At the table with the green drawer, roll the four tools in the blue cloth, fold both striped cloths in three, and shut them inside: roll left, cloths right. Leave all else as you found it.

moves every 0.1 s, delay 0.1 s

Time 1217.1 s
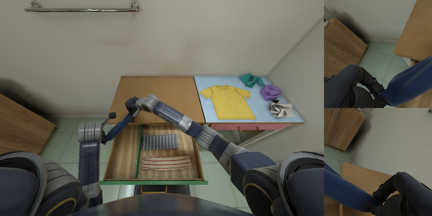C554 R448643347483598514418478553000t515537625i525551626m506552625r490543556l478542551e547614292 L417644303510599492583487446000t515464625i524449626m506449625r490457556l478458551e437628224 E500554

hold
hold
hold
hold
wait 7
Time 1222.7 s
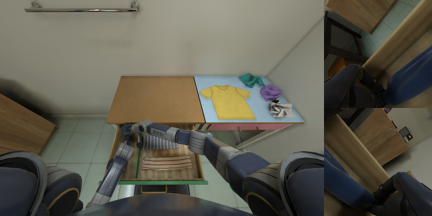C554 R434685325480596522402481495000t515538625i525551626m506552625r490543556l478542551e537616289 L433685272517596478599484505000t515464625i524449626m506449625r490457556l478458551e435622208 E500554

R503505499500501497500 L503505500499500498500
R502505499500501497500 L502505500500500498500
R502504499500501497500 L502505500500499498500
R502504499500501497500 L502505499500499498500
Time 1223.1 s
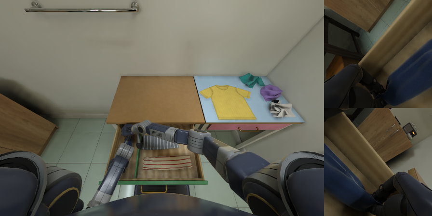C554 R436688325485596522401486496000t515538625i525551626m506552625r490543556l478542551e536615289 L434687272519595477598482505000t515464625i524449626m506449625r490457556l478458551e435622209 E500554

R502504499501501497500 L502505500
R502504499501500497500 L502504500501500499500
R502503500500500498500 L502503499501500498500
hold
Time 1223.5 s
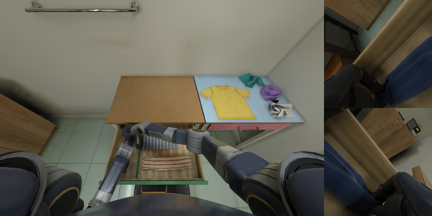C554 R436690325490597523401490497000t515538625i525551626m506552625r490543556l478542551e535615290 L435690273521595477598479506000t515464625i524449626m506448625r490457556l478458551e436622210 E500554

R501500499
hold
L501500500
hold
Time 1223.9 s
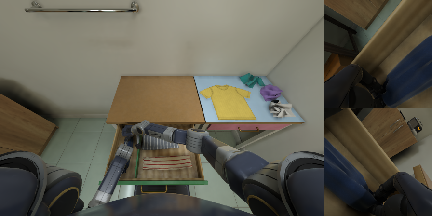C554 R437690325491597522400491498000t515538625i525551626m506552625r490543556l478542551e534615290 L435690272523595477597478506000t515464625i524449626m506449625r490457556l478458551e436622209 E500554

hold
hold
hold
hold
